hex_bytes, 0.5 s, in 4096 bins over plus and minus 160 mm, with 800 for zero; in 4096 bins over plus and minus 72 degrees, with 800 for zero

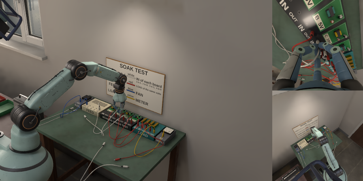R -81 1032 1729, 1 100 0, 100 -1 -10, 1, tips 0 -7 146, 10 6 149, -7 4 146. Base. Camera 1131, 1 45 89, 100 -3 0

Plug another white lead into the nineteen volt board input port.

7E780D864800800800FFF800800800800800800800800800800800800
